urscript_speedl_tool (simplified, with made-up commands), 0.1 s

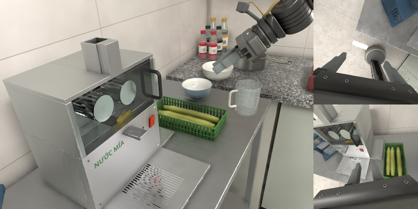R 148 249 633, -78 62 12, 20 7 98, 28. L -176 115 -95, 0 100 0, 42 0 91, 110. Camera 548, -4 49 87, 100 7 0

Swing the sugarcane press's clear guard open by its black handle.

right: speedl(in_tool([0.013, -0.042, 0.119, 0.16, 0.75, -0.10]), a=5)
right: rq_move(189)
left: speedl(in_tool([0.000, 0.000, 0.000, 0.00, 0.00, 0.00]), a=5)
left: rq_move(0)
